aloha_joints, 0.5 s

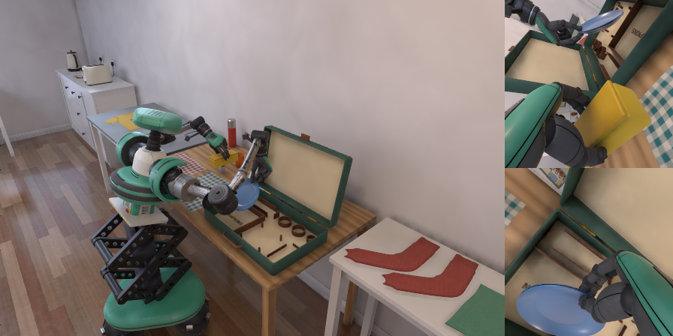R joints 126 84 -79 107 100 -115 26, 404 -390 195, -56 1 -83, 83 1 -56, 1, tips 15 39 124, 23 55 125, 6 56 123, -10 43 56, -22 42 51. L joints 96 35 -58 121 81 -66 -14, 464 -59 184, 39 -18 -90, 4 98 -18, 55, tips 16 -11 125, 25 -81 126, 6 -82 126, -10 -43 56, -22 -42 51. Torso joints 116. Base. Camera -453 -1431 973, 56 69 -47, 77 -64 -1
[1.682, 0.607, -1.016, 2.111, 1.420, -1.152, -0.247, 0.58, 0.016, -0.011, 0.125, 0.025, -0.081, 0.126, 0.006, -0.082, 0.126, -0.010, -0.043, 0.056, -0.022, -0.042, 0.051, 2.199, 1.458, -1.374, 1.861, 1.753, -2.000, 0.446, 0.01, 0.015, 0.039, 0.124, 0.023, 0.055, 0.125, 0.006, 0.056, 0.123, -0.010, 0.043, 0.056, -0.022, 0.042, 0.051, 0.116, 0.000, 0.000, 0.000]

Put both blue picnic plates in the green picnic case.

[1.682, 0.610, -1.014, 2.114, 1.421, -1.153, -0.246, 0.42, 0.016, -0.036, 0.120, 0.024, -0.070, 0.125, 0.006, -0.070, 0.123, -0.010, -0.043, 0.056, -0.021, -0.042, 0.051, 2.201, 1.456, -1.373, 1.861, 1.755, -2.005, 0.449, 0.00, 0.018, 0.065, 0.112, 0.021, 0.044, 0.120, 0.005, 0.046, 0.119, -0.010, 0.043, 0.056, -0.021, 0.041, 0.052, 0.116, -0.003, -0.011, 0.000]
